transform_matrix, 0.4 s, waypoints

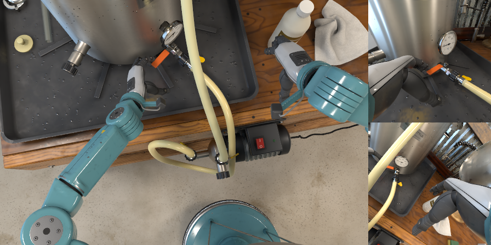R 561 -86 1114, 0 0 -100, 100 0 0, 96, tips 15 -12 123, 21 106 124, 4 106 125. L 675 178 913, 23 -59 -77, -95 -30 -5, 82, tips 15 0 125, 24 -100 124, 7 -94 125. Camera 373 157 1783, 18 -3 -98, -19 -98 0
right matrix: 0.000 1.000 -0.001 0.561 1.000 0.000 0.000 -0.086 0.000 -0.001 -1.000 1.114; gripper: 0.096; thumb: 0.015 -0.012 0.123; index: 0.021 0.106 0.124; middle: 0.004 0.106 0.125
left matrix: 0.204 -0.952 0.228 0.675 -0.749 -0.302 -0.589 0.178 0.630 -0.051 -0.775 0.913; gripper: 0.082; thumb: 0.015 0.000 0.125; index: 0.024 -0.100 0.124; middle: 0.007 -0.094 0.125

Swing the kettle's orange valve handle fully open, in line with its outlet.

right matrix: 0.000 1.000 0.000 0.561 1.000 0.000 0.000 -0.086 0.000 0.000 -1.000 1.115
left matrix: 0.085 -0.990 0.109 0.647 -0.803 -0.133 -0.581 0.158 0.590 -0.039 -0.806 0.914; gripper: 0.068; index: 0.024 -0.090 0.126
